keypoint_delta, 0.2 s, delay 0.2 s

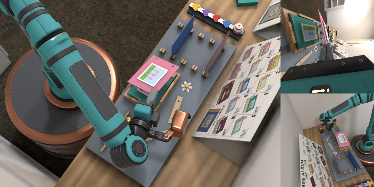R -10 979 392, 31 32 90, 2 -95 32, 0. Base. Camera 1140, -5 93 37, 100 5 0

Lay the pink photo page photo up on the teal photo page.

R501512498492494505496502500 B500500500
